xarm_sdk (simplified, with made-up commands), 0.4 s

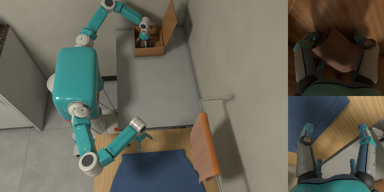R 378 -396 144, 0 0 -100, 0 100 0, 126, tips 0 -73 123, 72 0 123, 0 72 123, -72 0 123. L 483 453 28, 0 0 -100, 100 6 0, 103, tips 0 60 123, 59 0 123, 0 -57 124, -60 0 123. Camera 379 -842 1429, 4 50 -87, 100 -8 -1
right.set_servo_cartesian([378.0, -396.4, 143.8, 179.8, 0.0, -180.0])
right.set_gripper_position(850)
right.move_thumb(0.0, -72.6, 123.2)
right.move_index(72.4, 0.0, 123.3)
right.move_middle(0.0, 72.4, 123.3)
right.move_ring(-72.4, 0.0, 123.3)
left.set_servo_cartesian([482.6, 453.2, 27.8, -179.8, 0.0, 93.3])
left.set_gripper_position(697)
left.move_thumb(0.0, 59.7, 123.3)
left.move_index(59.5, 0.0, 123.0)
left.move_middle(0.0, -57.1, 123.6)
left.move_ring(-59.6, 0.0, 123.0)

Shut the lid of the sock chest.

right.set_servo_cartesian([377.9, -396.2, 149.5, 179.8, 0.0, -180.0])
left.set_servo_cartesian([482.5, 453.3, 33.4, -179.8, 0.0, 93.3])
left.set_gripper_position(715)
left.move_thumb(0.0, 59.9, 123.2)
left.move_index(58.9, 0.0, 123.3)
left.move_middle(0.0, -59.6, 122.8)
left.move_ring(-58.8, 0.0, 123.3)
